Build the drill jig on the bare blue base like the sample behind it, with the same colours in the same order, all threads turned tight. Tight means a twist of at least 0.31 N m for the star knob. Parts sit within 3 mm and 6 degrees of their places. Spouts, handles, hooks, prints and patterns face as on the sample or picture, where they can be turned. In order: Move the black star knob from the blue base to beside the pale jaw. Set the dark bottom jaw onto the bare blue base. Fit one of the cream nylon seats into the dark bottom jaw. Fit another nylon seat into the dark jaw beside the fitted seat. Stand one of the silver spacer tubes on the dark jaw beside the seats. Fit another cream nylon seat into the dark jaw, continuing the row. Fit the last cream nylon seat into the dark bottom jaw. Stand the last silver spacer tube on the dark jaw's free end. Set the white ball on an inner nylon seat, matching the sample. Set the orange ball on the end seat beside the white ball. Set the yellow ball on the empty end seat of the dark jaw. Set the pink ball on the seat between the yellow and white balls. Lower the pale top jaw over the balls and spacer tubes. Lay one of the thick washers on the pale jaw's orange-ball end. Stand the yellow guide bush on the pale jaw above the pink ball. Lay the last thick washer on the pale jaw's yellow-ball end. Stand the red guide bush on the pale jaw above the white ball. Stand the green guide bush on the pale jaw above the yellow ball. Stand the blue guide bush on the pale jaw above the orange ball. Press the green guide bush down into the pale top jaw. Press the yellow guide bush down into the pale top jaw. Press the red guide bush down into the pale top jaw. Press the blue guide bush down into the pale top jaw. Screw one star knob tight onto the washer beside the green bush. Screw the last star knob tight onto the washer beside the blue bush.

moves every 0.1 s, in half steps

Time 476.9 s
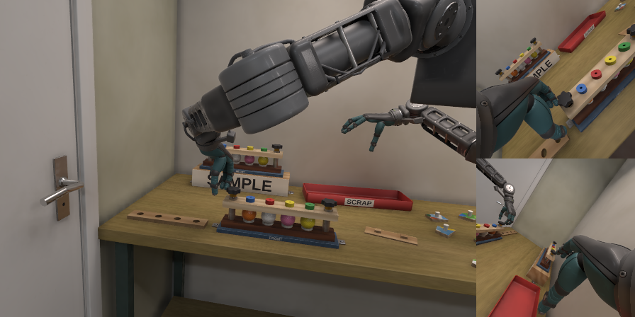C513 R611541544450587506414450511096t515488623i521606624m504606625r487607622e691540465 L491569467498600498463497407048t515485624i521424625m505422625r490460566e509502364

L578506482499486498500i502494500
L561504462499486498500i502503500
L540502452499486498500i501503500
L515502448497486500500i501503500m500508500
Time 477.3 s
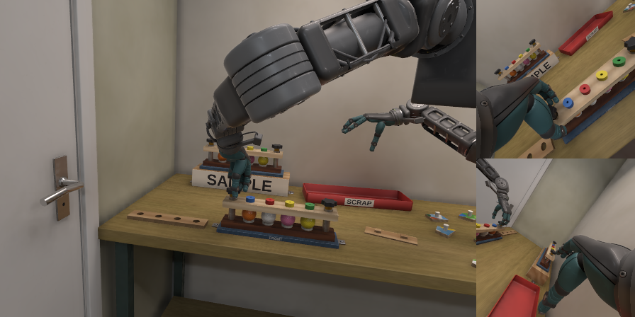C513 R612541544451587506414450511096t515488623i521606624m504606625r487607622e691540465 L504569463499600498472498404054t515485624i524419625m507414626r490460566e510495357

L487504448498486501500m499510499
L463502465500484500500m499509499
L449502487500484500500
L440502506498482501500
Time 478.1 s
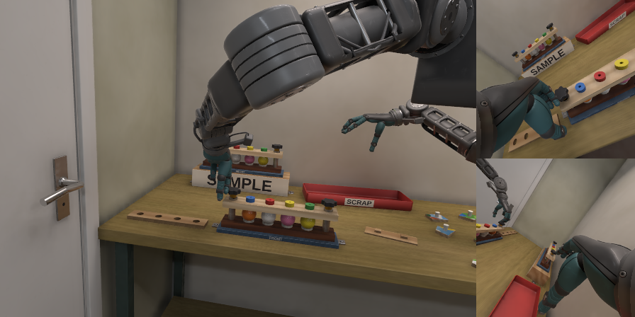C513 R611541544451587506414450511096t515488623i521606624m504606625r487607622e691540465 L491570460499600497493497400044t515485624i522428624m505424626r490460566e510493356

L543504543499484498500i501490501
L563504527499484498500i502491501m501499500
L577504509499486498500i502495500
L568504486500486500500i502502500
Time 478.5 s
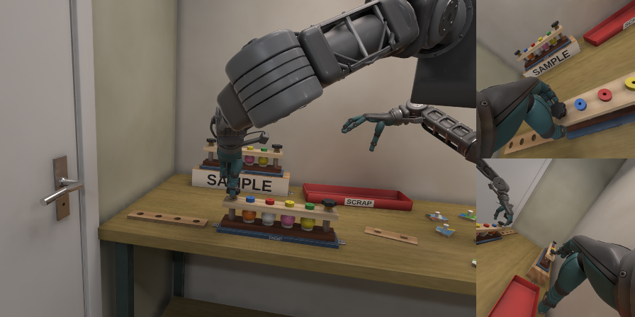C513 R612541544451587506414450511096t515488623i521606624m504606625r487607622e691540465 L500570467499600497504497400053t515485624i523416626m506418626r490460566e511498357

L552502470499486498500i501503500
L532504455499486498500i501504500m500508499
L506504447499484498500m499511498
L478502455498484501500m499510498
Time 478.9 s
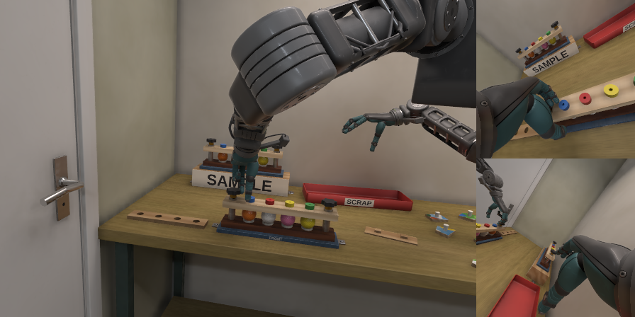C513 R612541544451587506414450511096t515488623i521606624m504606625r487607622e691540465 L508570460500600497513497401050t515485624i524420626m507419625r490460566e512492352

L458500468498484501500
L445502485498484501500m498501500
L446504499500484500500m498497501
L455504520500482500500m499497501
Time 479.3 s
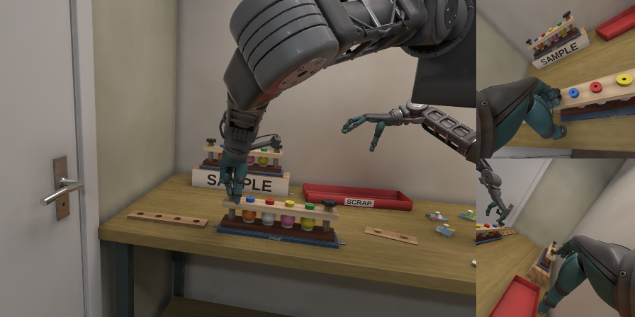C513 R611541544451587506414450511096t515488623i521606624m504606625r487607622e691540465 L499570456500600497523497403045t515485624i524425625m506426624r490460566e512487350

L469502539500482500500m500496501
L495502552500484500500i500493500
L524502554500484500500i501491501
L550502546500486500500i502491500
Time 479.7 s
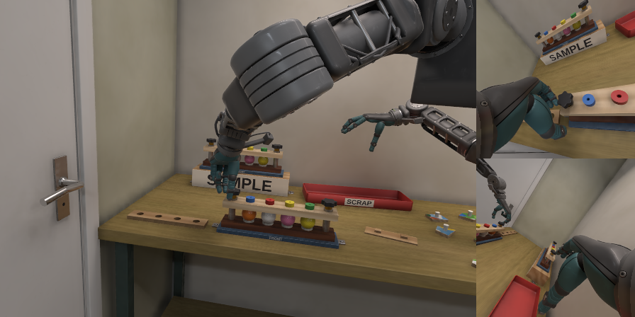C513 R611541544450587506414450511096t515488623i521606624m504606625r487607622e691540465 L494570463500600497535497406048t515485624i521421625m506422625r490460566e513498354

L569502535500486497500i502495500
R504500499 L571502514499486498500i502501500
L564500497499486498500i501503500
L559504476500486497500i500504500m504506499
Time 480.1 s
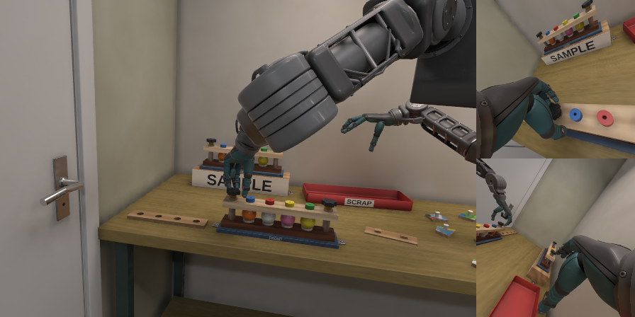C513 R611541544450587506414450511096t515488623i521606624m504606625r487607622e691540465 L504570466499600496545497411056t515485624i524417625m502411626r490460566e517506356

L547504459502488496500i500504500m505513499
L523506452499488496500m506522498
L500508451499488496500i499505500m506533497
L478508455498486497500i498508500m504542496
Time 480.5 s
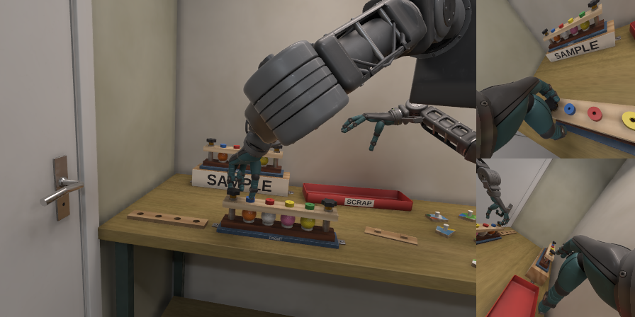C513 R611540545451587506414450511096t515488623i521606624m504606625r487607622e691540465 L507570462501600499553499415067t515485624i527417626m506390625r490460566e518501351

L462508456494484499500i496507500m501549495
L449508470493480500500i494508499m498555492
L441510486492478503500i491508499m495558489
L449510504492474506500i488506500m493557489
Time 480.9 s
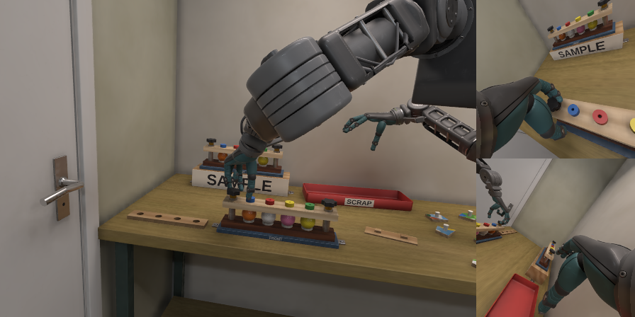C513 R613540545451587507414451511096t515488623i521606624m504606625r487607622e692540465 L505570463505600501557498418058t515485624i533426624m513399625r490460566e517501352

L462508515490472507500i487501500
L479506519492470506500i488493501
L498506518492472506500i490485502m495539488
L517504510493474505500i492477504m497534488
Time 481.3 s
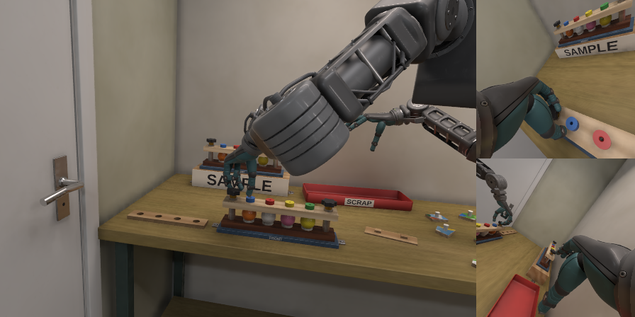C513 R612541544451587506414450511096t515488623i521606624m504606625r487607622e691540465 L505570469503600499568497426039t515485624i522445620m506418625r490460566e521514360

L536502502497478502500i492470505
L546504482497480500500i493466504e518516497
L555502466499484498500i499486500e516500481
L549492465498490497500i505501500m501534488
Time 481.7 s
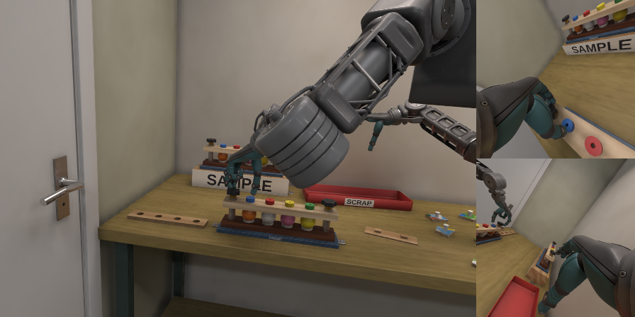C513 R610540545450587506414450510096t515488623i521606624m504606625r487607622e691540465 L507570470500600498576499435057t515485624i515414625m504412626r490460566e524519361

L534482476i506508500
L502478489i505509500
L467486499i504504500m499546487
L440492508i502502500m500503500
